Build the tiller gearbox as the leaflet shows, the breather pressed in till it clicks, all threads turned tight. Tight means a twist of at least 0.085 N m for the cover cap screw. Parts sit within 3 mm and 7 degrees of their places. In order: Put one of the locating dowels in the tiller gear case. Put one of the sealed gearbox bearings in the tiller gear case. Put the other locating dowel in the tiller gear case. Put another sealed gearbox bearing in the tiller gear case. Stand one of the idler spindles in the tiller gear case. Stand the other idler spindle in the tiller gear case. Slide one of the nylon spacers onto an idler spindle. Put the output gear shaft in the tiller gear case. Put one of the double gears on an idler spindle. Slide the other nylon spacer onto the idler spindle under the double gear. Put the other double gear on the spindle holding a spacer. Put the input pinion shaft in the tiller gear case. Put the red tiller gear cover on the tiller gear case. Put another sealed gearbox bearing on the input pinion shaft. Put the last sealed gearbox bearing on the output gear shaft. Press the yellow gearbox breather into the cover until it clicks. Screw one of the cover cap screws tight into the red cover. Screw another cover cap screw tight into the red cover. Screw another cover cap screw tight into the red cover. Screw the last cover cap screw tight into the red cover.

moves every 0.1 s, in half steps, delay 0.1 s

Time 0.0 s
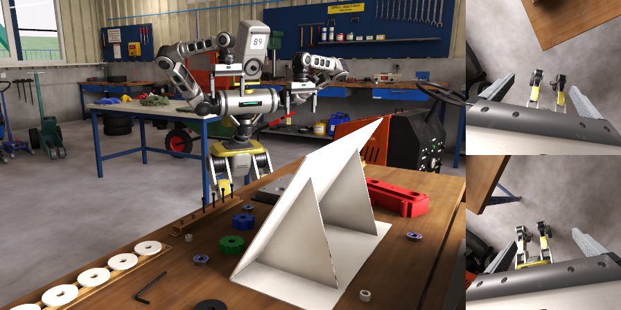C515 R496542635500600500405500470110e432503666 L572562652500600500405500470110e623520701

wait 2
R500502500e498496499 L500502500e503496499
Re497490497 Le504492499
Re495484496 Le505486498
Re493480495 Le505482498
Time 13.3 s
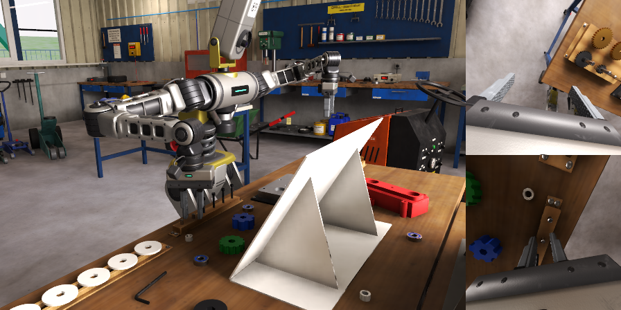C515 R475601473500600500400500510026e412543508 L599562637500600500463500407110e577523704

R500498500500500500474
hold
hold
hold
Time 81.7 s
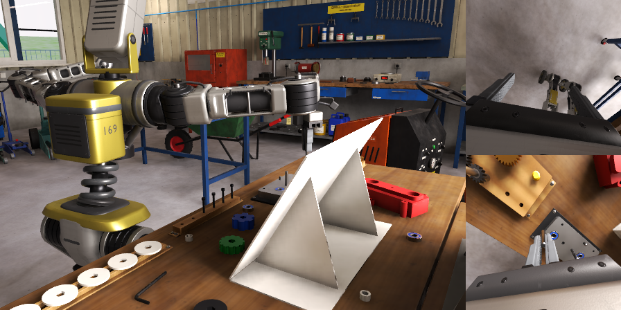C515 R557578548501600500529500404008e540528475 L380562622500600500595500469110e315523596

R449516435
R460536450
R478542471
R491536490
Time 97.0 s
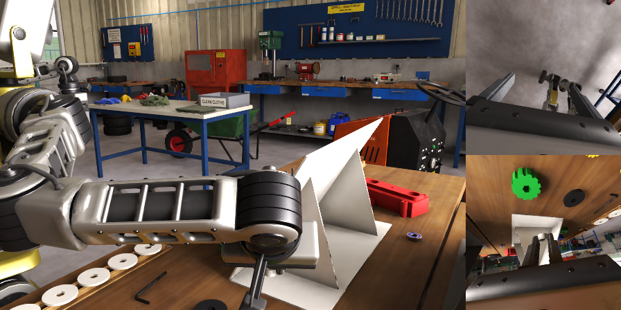C515 R508575376503571570400501503017e435544352 L367562569500600500585500447110e297523559

R402472561503468503500e440478489
R401472563502466501500
R406474566502464501500e451478495
R419478578502464501500e473470497
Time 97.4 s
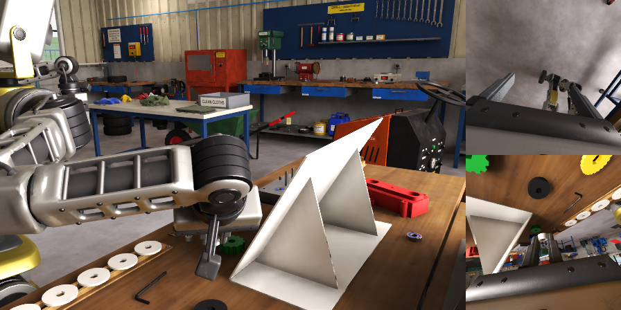C515 R488570389487572568402501480017e423539350 L367562569500600500585500447110e297523559

R436484590501462503500
R458492602501460503500
R474498608502460501500
R486500610504460501500
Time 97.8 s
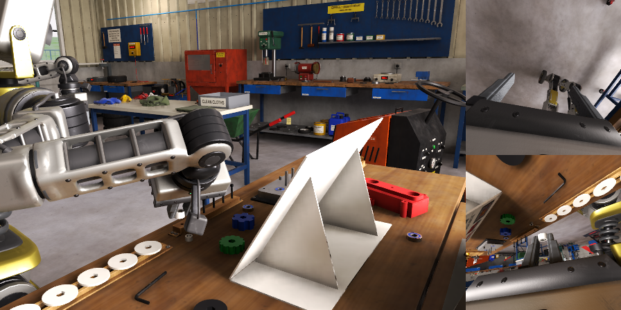C515 R476567408467572561412500453017e428536350 L367562569500600500585500447110e297523559

R491500609502462501500
R493502610502462501500
R493504610502462501500
R495504609502462501500
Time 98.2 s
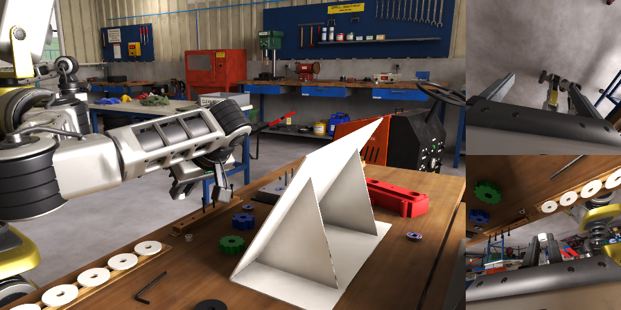C515 R474567431450571550429500430017e452534356 L367562569500600500585500447110e297523559

R495502609500464500500
R493502608500464500500
R490504607502462501500
R485504603502462501500
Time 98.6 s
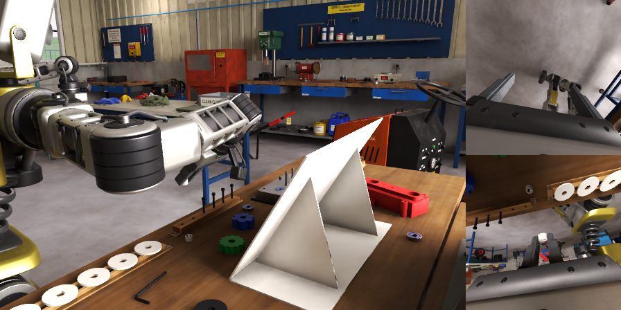C515 R472568454438571534451499413017e477531374 L367562569500600500585500447110e297523559

R478504598501462498500
R471506594501462498500e567492617
R466508590502464501500e553490621
R458510587502464501500
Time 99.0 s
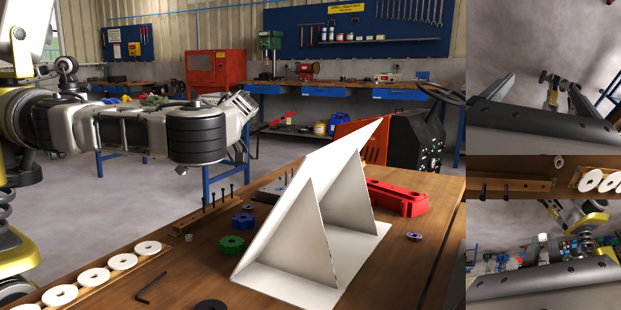C515 R467569475431571515479499402017e492530399 L367562569500600500585500447110e297522559

R452510583501462498500
R444510580501462498500
R440512579500464500500
R437514575500464500500e494502630
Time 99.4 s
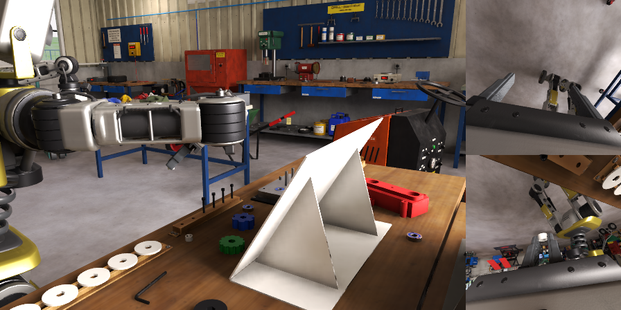C515 R454572495430571492510499401017e496530427 L367562569500600500585500447110e297523559

R435514575502462501500e481502631
R435512575502462501500e468502631
R435514575500462500500e454500630
R435512575501464498500e441494623
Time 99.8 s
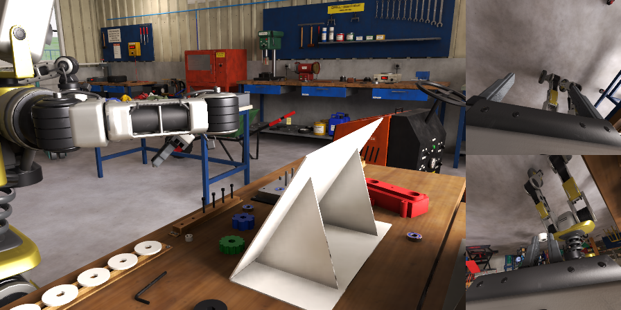C515 R442574509433570475535500406017e490530455 L367562569500600500585500447110e297522559

R435512575503464499500
R439512572502464501500
R442512568500466500500
R456510552500474500500
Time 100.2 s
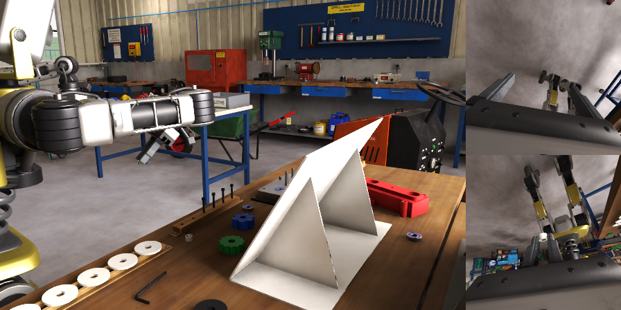C515 R429577525443570458559500419017e472532480 L367562569500600500585500447110e297523560

R470508536500482500500
R484506520501490498500
R492502510501494498500
hold
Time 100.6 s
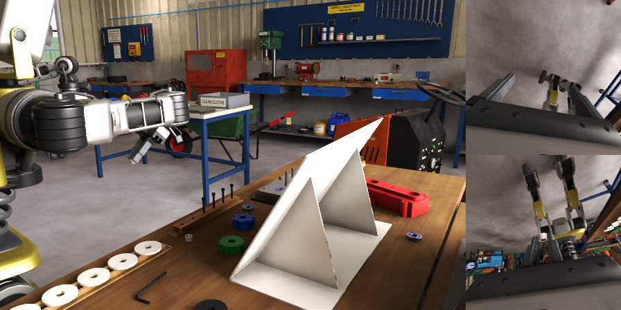C515 R423578532449571451568499427017e462533487 L367562569500600500585500447110e297523560

hold
hold
R500500500
B501500500
B504500501
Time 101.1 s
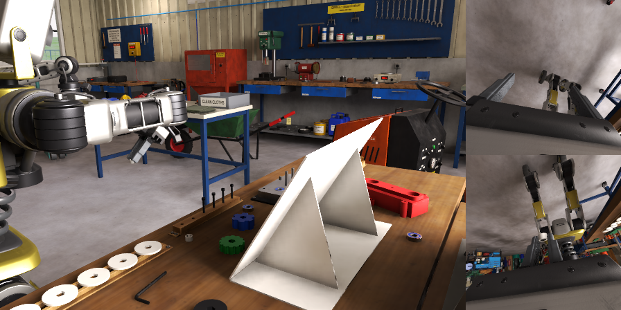C515 R423578532449571451569499427017e461533488 L367562569500600500585500447110e297523560

B510500502
B517500504
B525500506
B532500508
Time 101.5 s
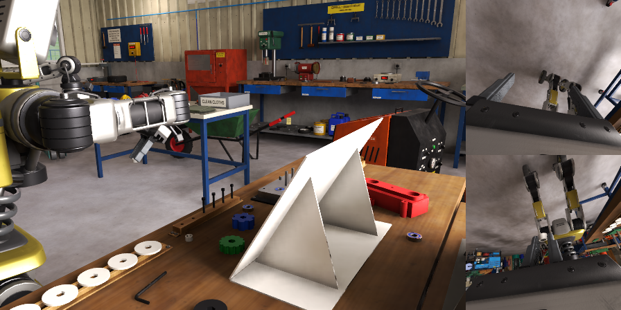C515 R425578536450571451569499428017e466533494 L369562572501600500586500448110e300523564

B538500509
B544501510
B550501512
B555501513
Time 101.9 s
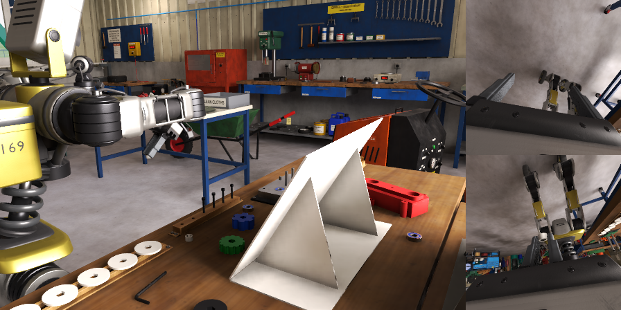C515 R434578550451571449571499430017e477533510 L377562585501600500587500451110e309523575

B559501514
B563501515
B567501516
B569501517
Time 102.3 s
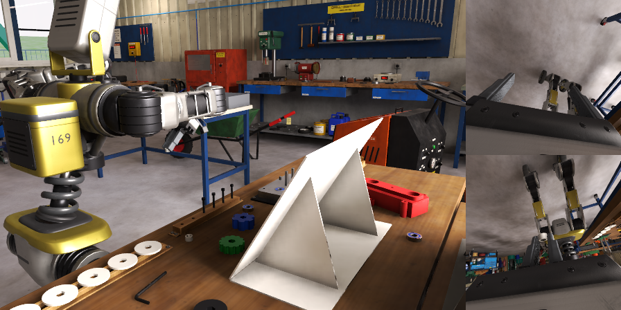C515 R447578573453571447574499433017e491533535 L389562605501600500589500454110e321523593

B571501517
B572501518
B573501518
B573501517
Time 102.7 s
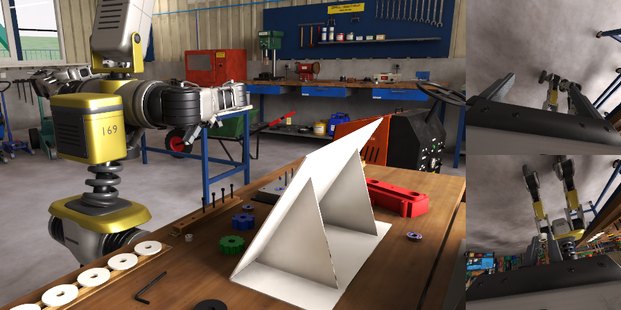C515 R461578600456571445578499437017e507533565 L401562629500600500591500459110e334523613

B572501517
B570501517
B568501516
B565501515
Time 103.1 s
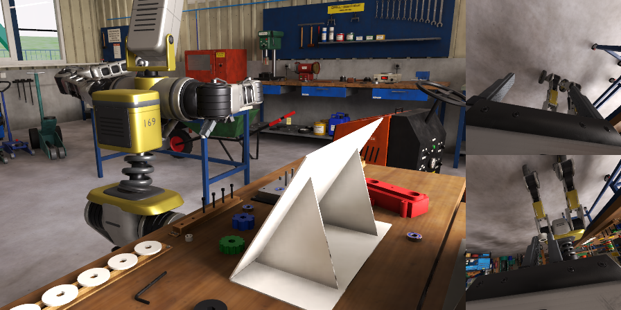C515 R474578628459571443581499441017e521533595 L412562654500600500593500464110e346523634

B561501515
B557501514
B552501513
B546500511
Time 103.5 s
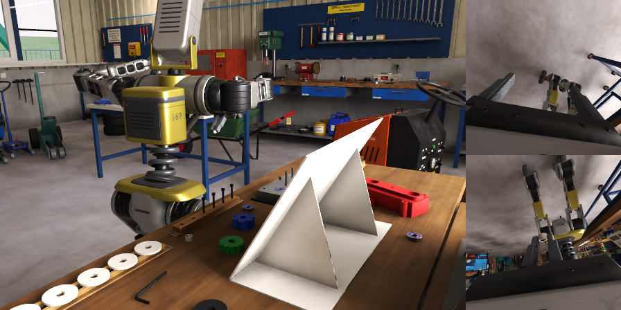C515 R483578651461571441583499445017e532533620 L420562675500600500595500468110e355523652

B540500509
B534500508
B527500507
B520500505
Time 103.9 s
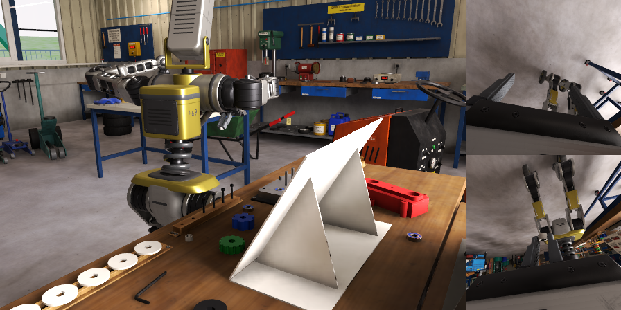C515 R488578667463571440585499447017e538533635 L425562689500600500596500471110e360523663

B513500503
B506500501
B502500498
B500500493
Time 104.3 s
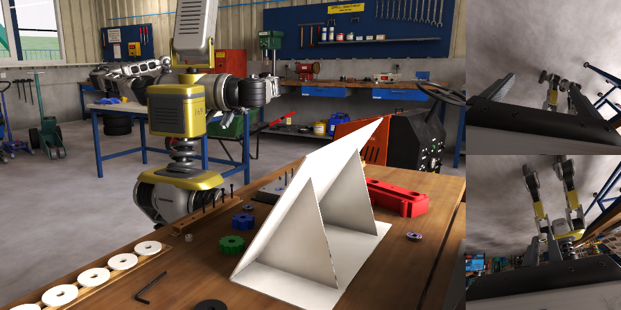C515 R490578671463571440585499448017e539533638 L427562693500600500596500471110e362523666

B500500486
B500500480
B500500474
L502500501 B500500468
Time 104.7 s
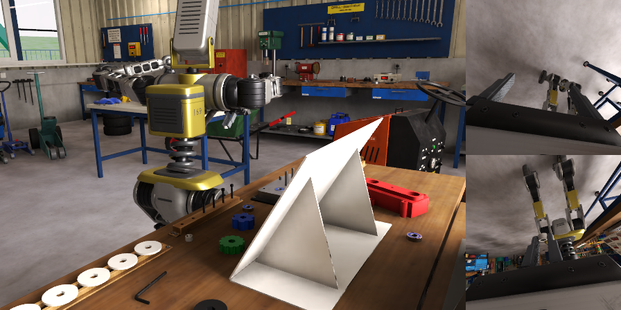C515 R494578670461571441583499444017e542533634 L432562694500600500594500467110e366523671

B500500462
B501500456
B500500450
R503500499 B500500445
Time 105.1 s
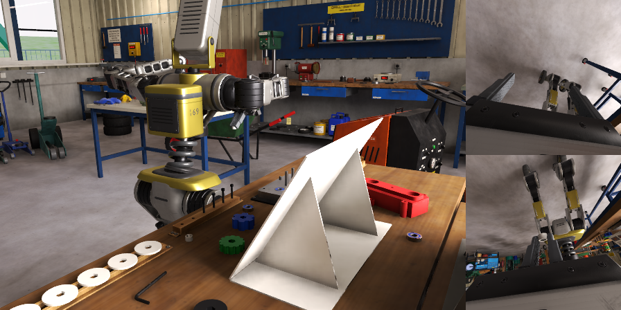C515 R504578665454571447575499434017e548533623 L446562697500600500590500456110e379523683

B500500441
B500500437
L502500501 B500500433
B500500429
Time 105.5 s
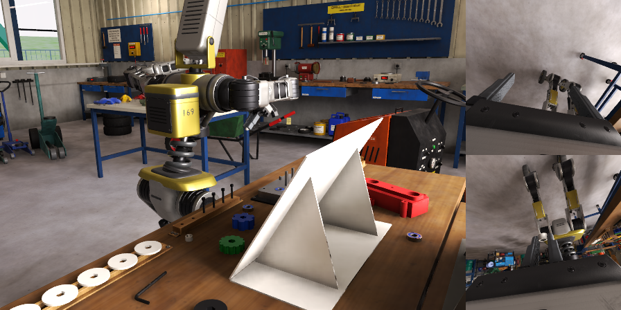C515 R519578656445571456562499422017e555533606 L467562698500600500580500440110e399523696

B500500425
B500500422
B500500420
B500500418
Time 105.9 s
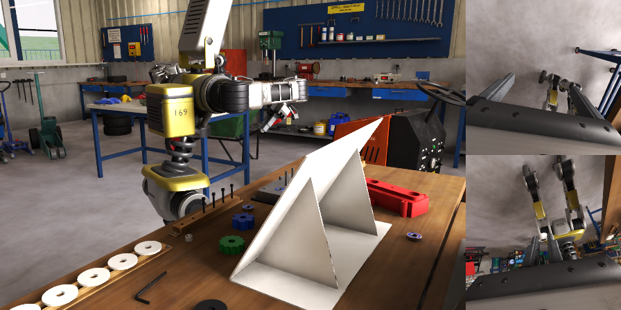C515 R535578641436571469543499410017e558533584 L493562694500600500565500424110e428523708

B500500416
B500500414
B500500414
B500500414
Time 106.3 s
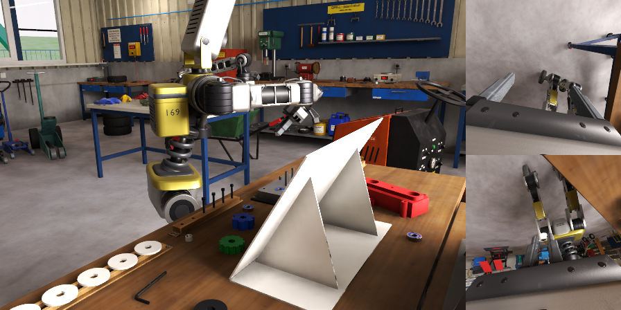C515 R547578621431571487519499402017e555533560 L521562682500600500543500410110e461523712

B500500414
B500500415
B500500416
B500500418
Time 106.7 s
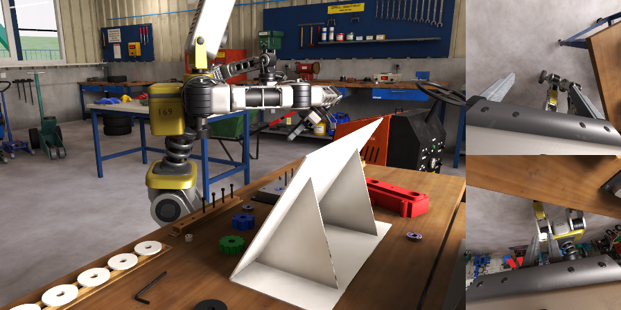C515 R555578595430571507490499401017e547533537 L547562661500600500516500401110e494523708

B500500420
B500500422
B500500425
B500500428
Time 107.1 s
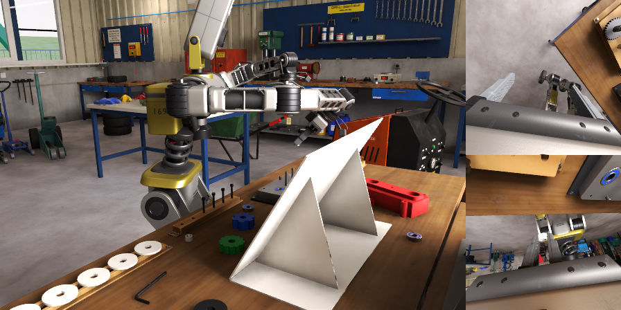C515 R556578575433571521469499405017e534533518 L562562642500600500495500400110e523523697

B500500432
B500500436
B500500441
B500500446
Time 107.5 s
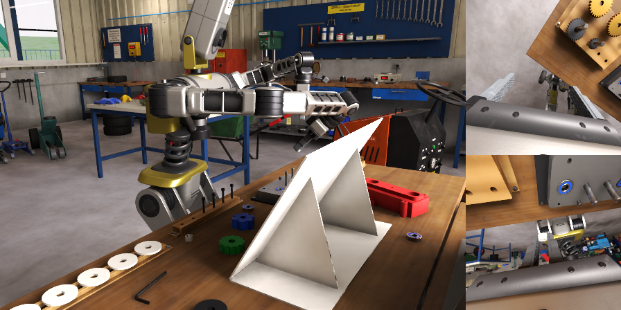C515 R553578557438571534451500413017e520533505 L572562621500600500475500403110e544523683

B500500451
L499500502 B500500456
B500500462
B500500467
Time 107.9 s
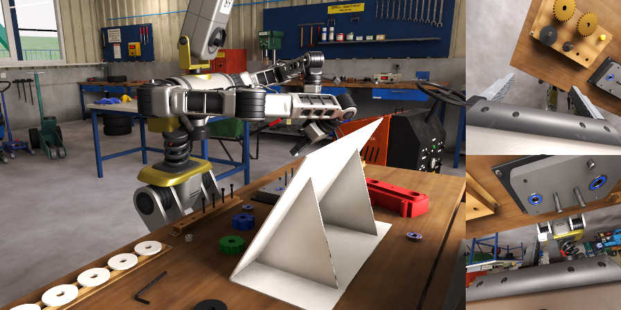C515 R548578544444571543439500421017e510533498 L576562605500600500462500408110e557523671

R501500503 B500500473
B500500480
B500500486
L499500502 B500500492
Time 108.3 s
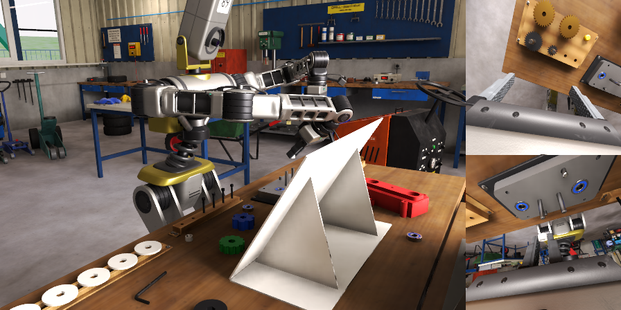C515 R545578538447571547433499425017e504533495 L578562596500600500455500411110e563523665

hold
hold
R503504492497500497500
R505510487494500492500
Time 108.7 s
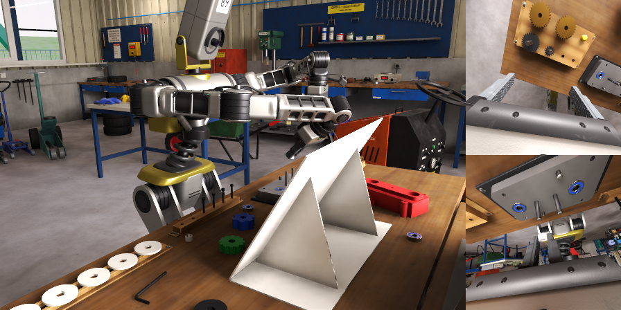C515 R545578537448571547433499426017e504533495 L578562596500600500454500411110e563523665

R504522489494500492500
R502530494
R503524499
R502514501
